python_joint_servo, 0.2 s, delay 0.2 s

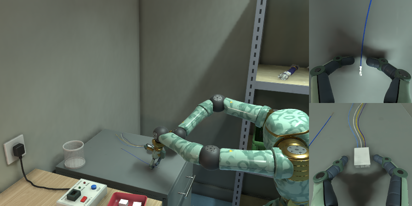R joints 115 27 -125 83 39 -55 -167, 639 -154 13, 79 -22 -57, -27 -96 0, 35, tips 0 -23 97, 0 23 96. L joints 99 2 -82 44 -103 82 -71, 591 -5 -2, 16 -7 -98, -38 -93 0, 14, tips 0 12 84, 0 -12 85. Torso joints 131. Camera 379 1049 689, 19 -92 -34, -98 -20 1
right.servo_j([2.015, 0.464, -2.181, 1.449, 0.687, -0.965, -2.922])
right.gripper.move(0.035)
right.move_thumb(0.000, -0.023, 0.097)
right.move_index(0.000, 0.023, 0.096)
left.servo_j([1.722, 0.040, -1.424, 0.770, -1.805, 1.423, -1.234])
left.gripper.move(0.014)
left.move_thumb(0.000, 0.012, 0.084)
left.move_index(0.000, -0.012, 0.085)
torso.move(0.131)

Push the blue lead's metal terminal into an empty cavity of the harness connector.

right.servo_j([2.008, 0.460, -2.181, 1.436, 0.686, -0.958, -2.923])
right.move_thumb(0.000, -0.024, 0.096)
left.servo_j([1.719, 0.037, -1.426, 0.765, -1.807, 1.419, -1.235])
left.move_thumb(0.000, 0.013, 0.085)
left.move_index(0.000, -0.013, 0.085)
